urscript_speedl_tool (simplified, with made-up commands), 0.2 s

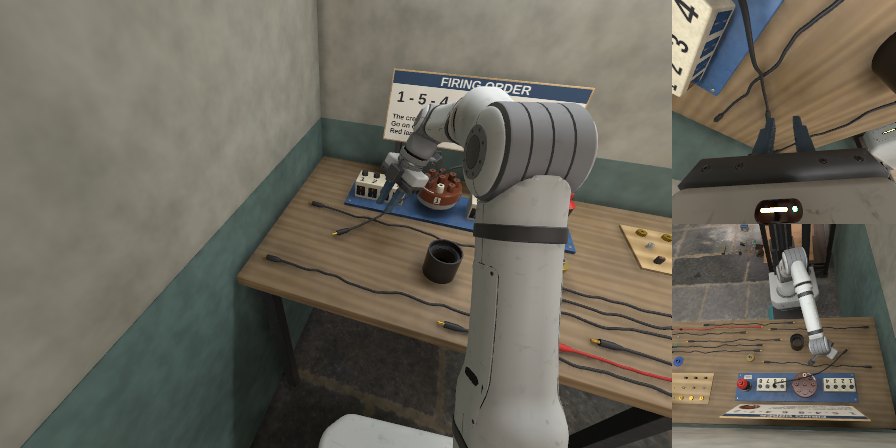R 128 488 598, -38 92 -10, 50 11 -86, 25. Base. Camera 599, 0 68 73, 100 0 0

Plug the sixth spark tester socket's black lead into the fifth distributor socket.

speedl(in_tool([-0.033, -0.097, 0.125, 0.01, -0.55, 0.40]), a=5)
rq_move(198)
set_base([0.000, 0.000, 0.00])
